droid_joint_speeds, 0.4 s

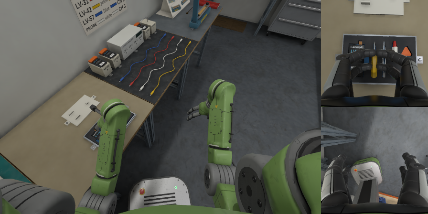R joints 13 -31 68 78 126 143 -143, 430 -267 -3, 9 2 -100, -25 -97 -4, 126, tips 18 -74 147, 18 74 147, -18 74 147, -18 -74 147. L joints -17 -28 46 107 25 -145 -156, 422 225 45, 30 44 -85, 82 -57 -1, 0, tips 18 9 130, 18 -4 130, -18 -12 131, -18 12 131. Torso joints 623. Base. Camera 101 -8 656, 54 -6 -84, -10 -99 0

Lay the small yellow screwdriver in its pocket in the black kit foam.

[0.00, 0.00, 0.00, 0.00, 0.00, 0.00, 0.00, 0.00, 0.000, 0.000, 0.000, 0.000, 0.000, 0.000, 0.000, 0.000, 0.000, 0.000, 0.000, 0.000, -0.01, 0.01, -0.05, 0.01, -0.05, 0.08, -0.04, 1.00, 0.000, 0.000, 0.000, 0.000, 0.000, 0.000, 0.000, 0.000, 0.000, 0.000, 0.000, 0.000, 0.000, 0.000, 0.000, 0.000]
